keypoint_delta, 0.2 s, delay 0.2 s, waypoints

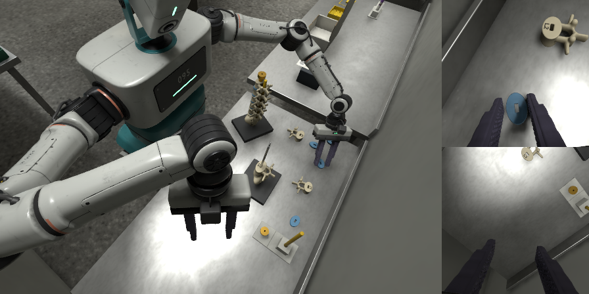R -8 508 95, 1 97 -25, 100 1 6, 61. L 445 854 441, -3 88 -47, -100 0 5, 36. Base. Camera 873, 2 86 51, 100 -2 0

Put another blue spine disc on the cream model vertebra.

R500500500501500500501499499 L500487500510500500489500501 B499500500
